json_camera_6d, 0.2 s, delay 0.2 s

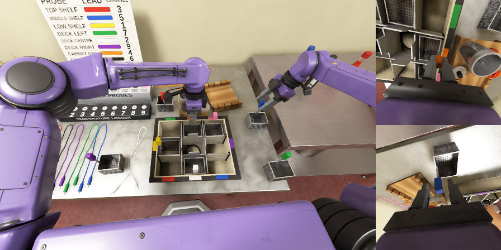R 319 -94 653, -39 50 78, 0 84 -54, 46. L 19 -39 610, 0 54 84, -4 -84 54, 16. Base. Head -6 57. Camera 622, 0 -54 -84
{"right": {"position": [0.319, -0.094, 0.653], "rotation": [0.921, 0.211, 0.327, -0.001, 0.842, -0.540], "gripper": 0.046}, "left": {"position": [0.019, -0.039, 0.610], "rotation": [-0.999, 0.030, -0.023, -0.037, -0.843, 0.537], "gripper": 0.016}, "base": [0.000, 0.000, 0.000], "head": [-0.100, 1.000]}

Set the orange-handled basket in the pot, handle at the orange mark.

{"right": {"position": [0.319, -0.093, 0.653], "rotation": [0.921, 0.210, 0.329, 0.000, 0.843, -0.538], "gripper": 0.046}, "left": {"position": [0.019, -0.038, 0.610], "rotation": [-0.999, 0.031, -0.023, -0.038, -0.843, 0.537], "gripper": 0.000}, "base": [0.000, 0.000, 0.000], "head": [-0.101, 0.999]}
